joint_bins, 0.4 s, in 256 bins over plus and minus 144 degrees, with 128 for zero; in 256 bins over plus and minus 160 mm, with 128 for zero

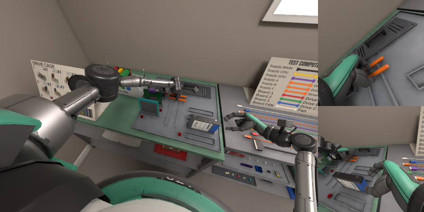R joints -4 18 16 109 66 -71 6, 438 -223 107, 0 75 -67, 100 1 1, 36, tips 15 21 125, 24 72 126, 7 72 126, -10 40 66, -21 39 60. L joints 77 15 -105 61 47 -48 71, 620 49 27, 0 0 -100, -100 -1 0, 2, tips 15 -34 125, 16 -58 126, 6 -44 74, -10 -40 66, -21 -39 59. Torso joints 360. Base. Head 17 49. Camera 87 22 564, 61 19 -77, 28 -96 -1

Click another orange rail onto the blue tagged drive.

128 128 128 128 128 128 128 97 128 128 128 128 128 128 128 128 128 128 128 128 128 128 128 132 131 129 133 130 124 127 0 128 123 127 129 133 127 128 128 125 128 128 125 129 127 124 128 128 128 128 128 128
